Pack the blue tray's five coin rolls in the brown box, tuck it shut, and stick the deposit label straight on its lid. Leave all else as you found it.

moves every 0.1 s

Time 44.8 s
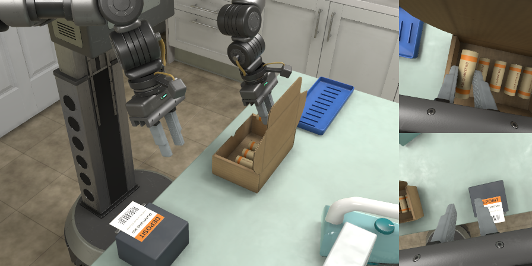C539 R490652422529594481445500416031e410580431 L550694501536593491446513417024e549599556

L491499490
hold
hold
hold
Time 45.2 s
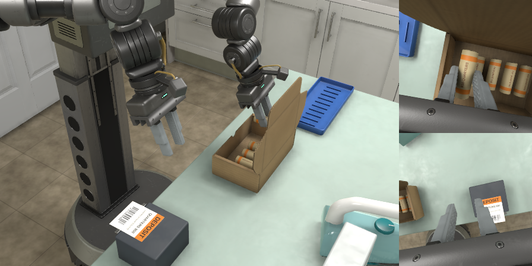C539 R490652423528594481445500416031e410580431 L549694500536593492446514417024e544599553

hold
L501514502
L502529504
L504540505
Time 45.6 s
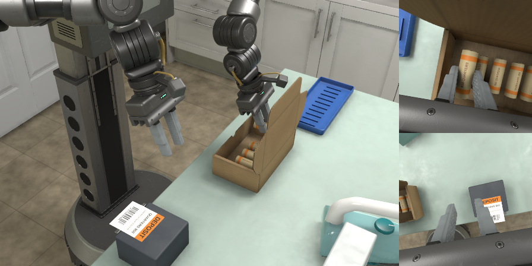C539 R490652423529594481445500416031e410580431 L549700500536593493446514417024e545603552

L504540505
L503533505
L501522503500500500510
L500510501500500500506
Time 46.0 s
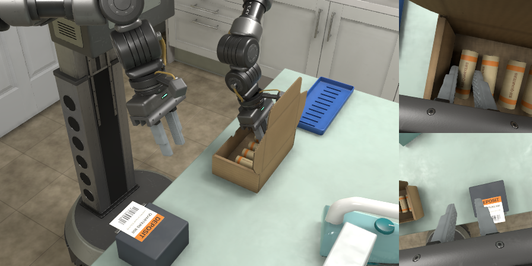C539 R490652423529594481445500416031e410580431 L550714502536593493446514417031e546613552

L499503500
hold
R501500500 L499499500
R505501503500496501500 L499490499
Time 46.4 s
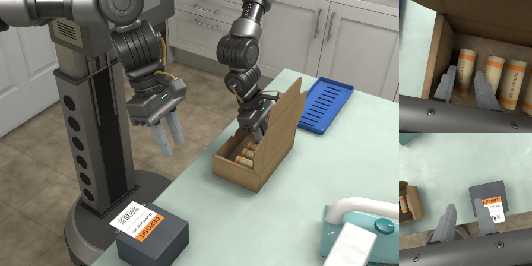C539 R490652423529594481446500416031e410580431 L550714502536593493446514417030e546614552

R509503506499491503500 L498479498
R517507511498484505500 L498467497
R524510516498477507500 L499461497500501500500
R529511518497473509500 L501458499501507502500e505465511
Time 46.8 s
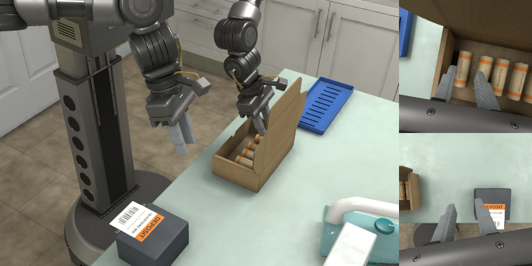C539 R498655427525596486469494405031e418580432 L549700501536593492445514418030e546605553

R530511519497472509500 L505458504502515505500e513464520
R530512519497472509500 L510460510503523508500e522463533
R530511519497472509500 L513462515504530510500
R530511519498472508500 L514463517504533511500
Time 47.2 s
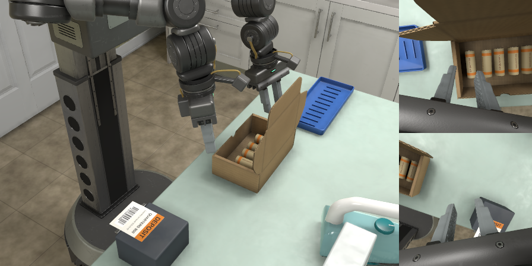C539 R510660435517598490509489401031e436578438 L553684505521597486419510443030e553591564

R529511519499472508500 L515464516504534511500
R529512518500471507500 L516469514505535509500
R529511518500471506500 L517476510506536506500
R529512518501471506500 L520484503507536503500
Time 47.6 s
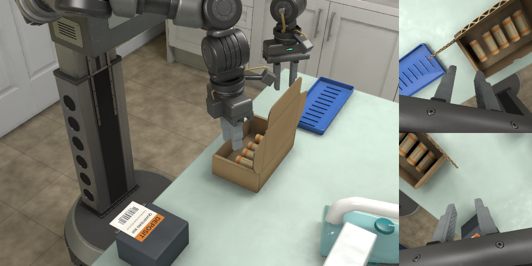C539 R522665443510599496549491413031e453580446 L560672510503599488401502488030e559582577

R529512518501471506500 L521492498507536501500
R529511517501471506500 L522497495507536500500
R527510516501473506500 L523498494506536499500
R521507513501479504500 L521497495505532499500e486504478
